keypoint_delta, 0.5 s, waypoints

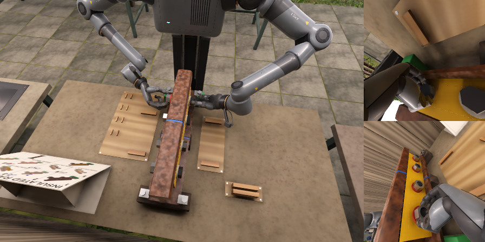R -73 680 527, 99 0 -16, -14 48 -86, 30, tips 16 23 123, 25 68 124, 6 70 125, -13 41 61. L 53 682 507, -99 0 15, -10 -79 -61, 28, tips 18 -24 123, 25 -69 125, 6 -68 124, -13 -41 60. Base. Camera 795, 0 86 51, 100 0 0

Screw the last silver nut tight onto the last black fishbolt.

R501502500494490460506513539t504533489i499486496m500482493r500502495 L499499498506508539494494460t502469489i499517495m500516494r500499497 B500500500
